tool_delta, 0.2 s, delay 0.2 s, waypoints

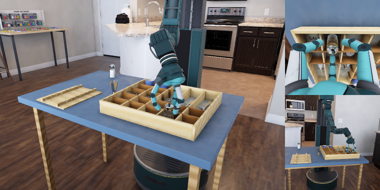R 100 331 740, 0 100 0, -48 0 88, 59, tips 0 -37 152, 33 19 153, -33 19 152. Base. Camera 415, 0 36 93, 100 -1 0

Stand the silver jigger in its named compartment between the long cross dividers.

R513518460500500501501t500501500i499499500m500500500
